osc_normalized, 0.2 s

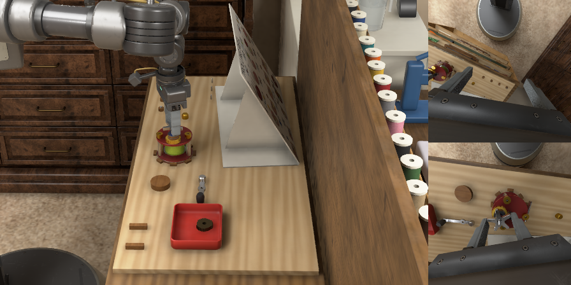R 466 -240 982, 0 0 -100, -9 100 0, 48. L 307 77 1149, 0 0 -100, 0 100 0, 110. Base. Camera 243 -1721 1912, 18 82 -55, 98 -22 -1

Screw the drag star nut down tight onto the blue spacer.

[0.000, 0.000, 0.000, 0.001, 0.000, -0.005, -0.15, 0.000, 0.000, 0.000, 0.000, 0.000, 0.000, -1.00, 0.000, 0.000, 0.000]
